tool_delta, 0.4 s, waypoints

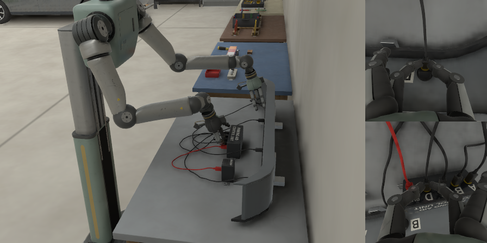R 153 841 1579, 40 91 9, 17 -17 97, 6, tips 0 -11 143, 23 103 129, 0 13 145, -23 103 129. L 393 800 1947, 37 93 -8, 24 -1 97, 6, tips 0 11 144, 23 -77 145, 0 -13 146, -23 -87 141. Base. Camera 896, -2 42 91, 100 4 0

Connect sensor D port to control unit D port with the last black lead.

R502501498500499501502t500499500i500500500m500501500r500500500 L502501498500499500501t500501500i500500500m500499500r500500500 B501500500
